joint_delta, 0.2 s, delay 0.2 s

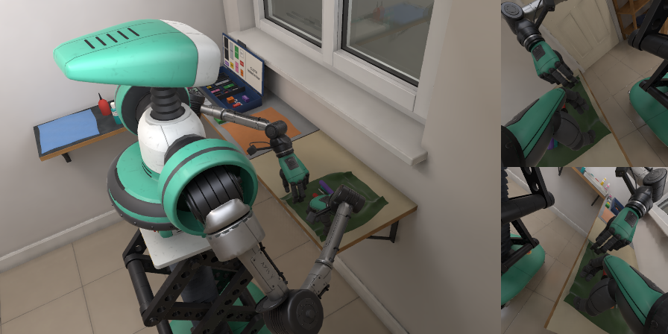R joints 14 41 -28 114 70 -76 -55, 360 -120 34, 1 0 -100, 1 100 0, 40, tips 15 19 124, 24 74 125, 6 74 125, -10 40 66, -21 39 60. L joints 43 45 -65 112 74 -58 -38, 359 37 35, 0 0 -100, 0 100 0, 41, tips 15 -19 124, 24 -75 125, 6 -74 125, -10 -40 66, -21 -39 60. Torso joints 276. Base. Camera -101 -771 956, 29 71 -65, 88 -45 -10

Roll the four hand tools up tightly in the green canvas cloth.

R495499501493507506485498t500501500i500499500m500499500r500500500l500500500 L491504500500491514503499t500499500i500500500m500500500r500500500l500500500 B500500500
